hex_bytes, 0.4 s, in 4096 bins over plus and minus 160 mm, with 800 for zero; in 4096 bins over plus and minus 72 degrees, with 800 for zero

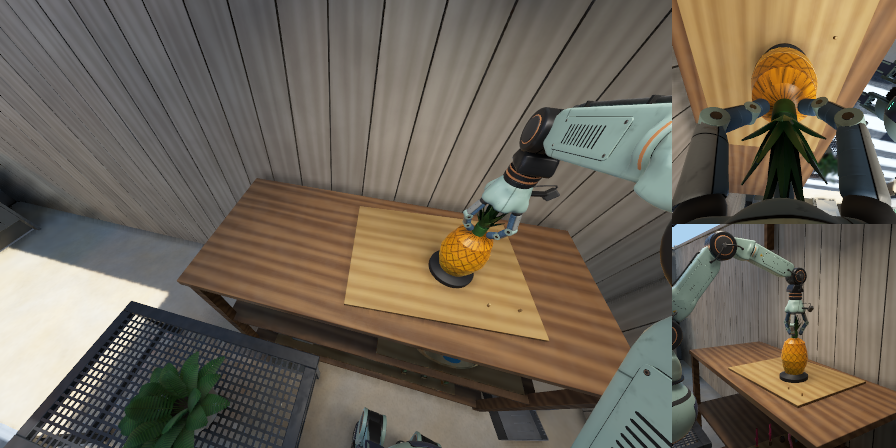R 376 441 371, 0 100 1, -55 0 -84, 38, tips 0 -27 146, 23 13 146, -24 14 146. Base. Camera 672, 0 76 65, 100 0 0

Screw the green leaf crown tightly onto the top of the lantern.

800800800800801802DAE80088E80077D7B07FF8837B07FF800800800
